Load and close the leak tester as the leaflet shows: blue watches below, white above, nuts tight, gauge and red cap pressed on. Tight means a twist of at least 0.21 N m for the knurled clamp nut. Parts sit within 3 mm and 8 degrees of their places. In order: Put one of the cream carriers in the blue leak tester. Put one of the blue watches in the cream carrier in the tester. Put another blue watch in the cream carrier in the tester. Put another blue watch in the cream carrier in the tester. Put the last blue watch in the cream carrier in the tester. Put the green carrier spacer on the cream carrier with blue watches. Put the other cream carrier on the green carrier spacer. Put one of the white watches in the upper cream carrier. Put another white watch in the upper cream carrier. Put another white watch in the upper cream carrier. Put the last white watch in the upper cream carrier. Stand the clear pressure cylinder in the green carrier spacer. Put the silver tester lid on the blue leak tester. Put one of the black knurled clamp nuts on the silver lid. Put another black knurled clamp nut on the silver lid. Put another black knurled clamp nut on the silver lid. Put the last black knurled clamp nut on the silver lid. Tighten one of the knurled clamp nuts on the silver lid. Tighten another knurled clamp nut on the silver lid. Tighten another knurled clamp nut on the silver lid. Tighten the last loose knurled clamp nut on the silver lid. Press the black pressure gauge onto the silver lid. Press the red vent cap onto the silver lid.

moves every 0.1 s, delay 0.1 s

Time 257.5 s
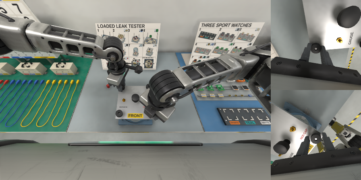C557 R519598281500600500573500431040e588543301 L484598316500600500466500406029e415524303 E500558

R500500500500443500500 L500500500500557500500
R500500500500441500500e498485504 L500500500500559500500e502496500
R500500500500441500500 L500500500500559500500
R500500500500441500500 L500500500500559500500
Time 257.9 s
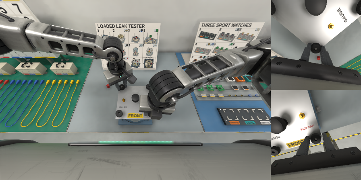C557 R519598281500600500600500502040e587538303 L484598316500600500410500457029e415523303 E500558

R500500500500441500500 L500500500500560500500
R500500500500440500500e497486503 L500500500500560500500e502496500
R500499500500440500500 L500500500500559500500
R500499500500441500500 L500500500501559500500
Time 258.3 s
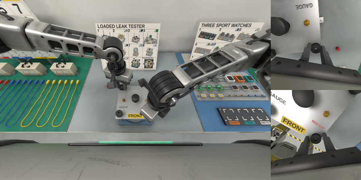C557 R519598281500600500560500580040e586533304 L484598316500600500410500544029e415522304 E500558

R500500500499441500500 L500500500501559500500
R499500500499441500500e496488502 L500500500500560500500
R500500500500441500500 L500500500500560501500
R500500500500441501500 L500500500501559500500
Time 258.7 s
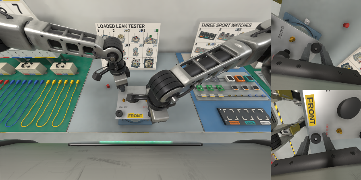C557 R519598281500600500475500597040e585528305 L484598315501600500478500598029e415522304 E500558

R500500500500441500500 L500500500500559500500
R500500500500441500500e496487502 L500500500500559500500e502496500
R500500500500440500500 L500500500500560500500
R500499500500441500500 L500500500501560500500
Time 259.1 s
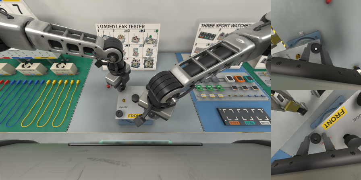C557 R519598281500600500409500541040e583523306 L484598316500600500562500578029e416521304 E500558

R500499500500441500500 L500500500501559500500
R500500500500441500500e497487501 L500500500500559500500
R500500500500441500500 L500500500500560500500
R500500500500441500500 L500500500500560500500e501496500
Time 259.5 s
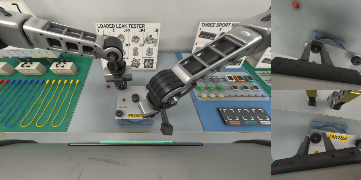C557 R519598281500600500411500454040e582518306 L484598315500600500600500500029e416520304 E500558

R500500500500441500500 L500500500500559500500
R500500500500443500500 L500500500500557500500
R500500500500463500500 L500500500501538500500
R500500500500486500500 L500500500501515500500
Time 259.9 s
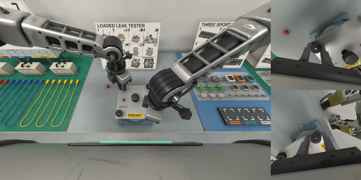C557 R519597281500600500479500402040e580514306 L484597315500600500564500423029e416519304 E500558

hold
hold
R500500500500501500478 L501500500500500501512
hold
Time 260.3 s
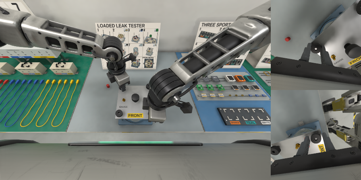C557 R519597281500600500492500400040e580513306 L484597315501600501553500415028e416519304 E500558

L500500500500500500500
hold
R500500500500502500500 L500500500500497500500
R500500500500522500500e498500500 L500500500500478500500
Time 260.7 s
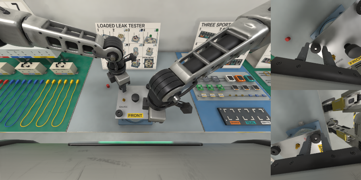C557 R519597281500600500491500400029e580513306 L484597315500600500553500415040e416519304 E500558

R500500500500546499500 L500500500500455500500
R500500500500557499500 L500500500500443500500e499499500
R500500500500559500500 L500500500500441499500
R500501500500559500500 L500500500500441499500
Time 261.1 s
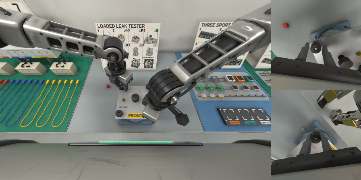C557 R519598281500600500439500421029e580515306 L484598315500600500590500457040e416519304 E500558

R500501500500559500500 L500500500500441500500
R500501500500560500500 L500500500500440500500e500499500
R500501500500560500500 L500500500500440500500
R500501500500559500500e502509499 L500500500500441500500
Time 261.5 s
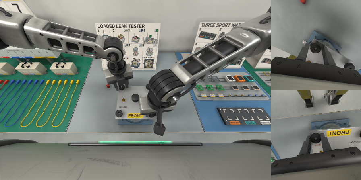C557 R519598281500600500400500499029e583521306 L484598316500600500590500544040e416520304 E500558

R500501500500559500500 L500500500500441499500
R500501500500560500500 L500500500500441499500
R500501500500560500500 L500500500500441500500
R499501500500559500500e501510499 L500500500500441500500e500499500
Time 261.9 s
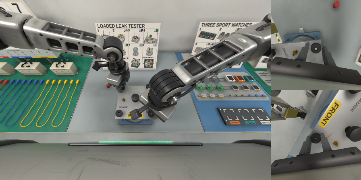C557 R519598281500600500437500577029e585525305 L484598315500600500521500598040e416521304 E500558

R499501500500559500500 L500500500500441500500
R499501500500559500500 L500500500500441500500
R499501500500560500500 L500500500500441500500
R499501500500560500500e501511498 L500500500500440499500e500500499
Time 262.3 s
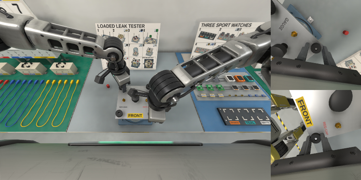C557 R519598281500600500520500598029e586530305 L484598315500600500437500578040e416522304 E500558

R499500500500560500500 L500500500500440500500
R499500501500560500500 L499500500500441500500
R499500501500560500500 L500500500500441500500
R500500501500560500500e503510497 L500500500500441500500
